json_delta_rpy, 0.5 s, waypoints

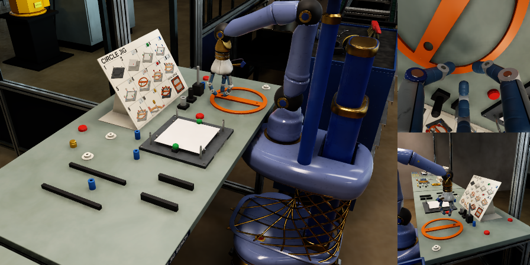R 342 18 65, 0 1 -100, -15 99 1, 32, tips 0 -24 146, 21 12 147, -21 12 147. Base. Camera -190 1340 747, 37 -76 -53, -90 -44 0

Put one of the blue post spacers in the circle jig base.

{"arm": {"position": {"x": 28.3, "y": -107.5, "z": 2.5}, "rotation": {"roll": -0.4, "pitch": 0.0, "yaw": -3.5}, "thumb": {"thumb_x": 0.0, "thumb_y": -0.1, "thumb_z": 0.0}, "index": {"index_x": 0.1, "index_y": 0.1, "index_z": 0.0}, "middle": {"middle_x": 0.0, "middle_y": -0.5, "middle_z": 0.0}}, "base": {"forward": 0.0, "left": -0.1, "turn_left": 0.0}}
